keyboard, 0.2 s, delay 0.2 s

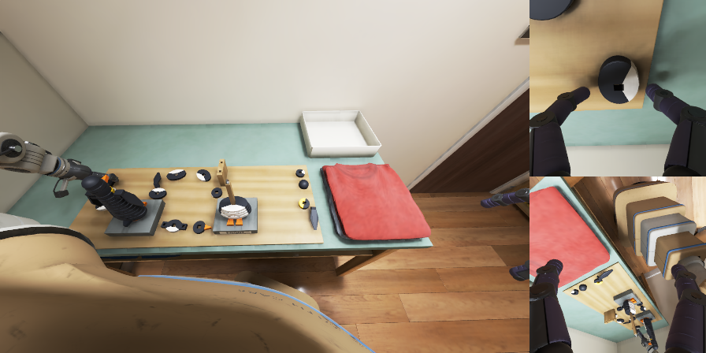R 407 293 109, -28 96 -1, -50 -15 -85, 126, tips 0 -74 146, 0 74 147. L -618 545 407, 1 92 39, -100 1 1, 67, tips 0 42 146, 0 -41 146. Base. Head 20 52. Camera 1358, 0 79 61, 100 0 0

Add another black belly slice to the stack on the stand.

L> d1 f1
